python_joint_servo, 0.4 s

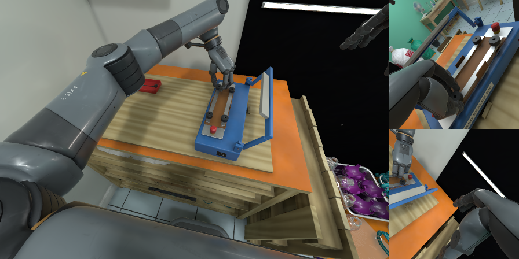R joints 47 92 -9 118 95 -85 28, 522 -303 320, 0 0 -100, 97 26 0, 96, tips 17 -13 122, 29 106 123, 6 107 125, -18 107 121. L joints 87 26 -62 46 119 -93 -82, 637 16 113, 0 0 -100, 52 86 0, 19, tips 17 -29 124, 25 -66 125, 6 -63 125, -13 -42 57. Torso joints 595. Base. Camera 123 14 481, 59 12 -80, 19 -98 0
right.servo_j([0.812, 1.603, -0.165, 2.051, 1.665, -1.477, 0.485])
right.gripper.move(0.096)
right.move_thumb(0.017, -0.013, 0.122)
right.move_index(0.029, 0.106, 0.123)
right.move_middle(0.006, 0.107, 0.125)
right.move_ring(-0.018, 0.107, 0.121)
left.servo_j([1.522, 0.456, -1.078, 0.801, 2.083, -1.624, -1.424])
left.gripper.move(0.019)
left.move_thumb(0.017, -0.029, 0.124)
left.move_index(0.025, -0.066, 0.125)
left.move_middle(0.006, -0.063, 0.125)
left.move_ring(-0.013, -0.042, 0.057)
torso.move(0.595)
base.move(0.000, 0.000, 0.000)

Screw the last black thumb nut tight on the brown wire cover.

right.servo_j([0.797, 1.609, -0.157, 2.055, 1.667, -1.468, 0.484])
right.move_index(0.029, 0.106, 0.124)
left.servo_j([1.433, 0.754, -1.154, 1.337, 1.978, -1.163, -0.744])
left.gripper.move(0.028)
left.move_thumb(0.017, -0.024, 0.124)
left.move_index(0.025, -0.070, 0.125)
left.move_middle(0.006, -0.068, 0.125)
left.move_ring(-0.013, -0.040, 0.062)
torso.move(0.597)
